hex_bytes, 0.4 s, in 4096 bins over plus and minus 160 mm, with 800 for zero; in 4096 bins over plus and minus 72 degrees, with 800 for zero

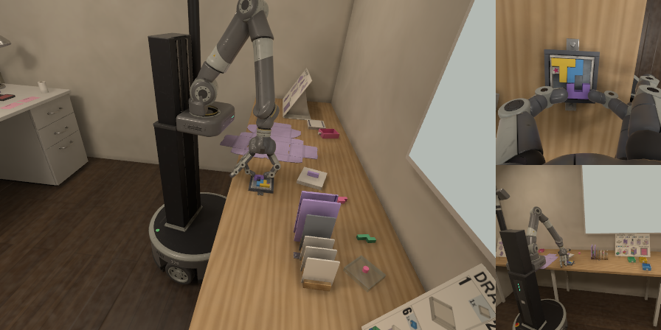R 85 626 951, -3 97 -26, -99 0 11, 33, tips 0 -30 158, 30 112 168, 0 26 161, -30 108 169. Base. Camera 655, 3 52 86, 100 -6 0

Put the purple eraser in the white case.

7EC7FC82B800800800E15800800800800800800800800800800800800800800800
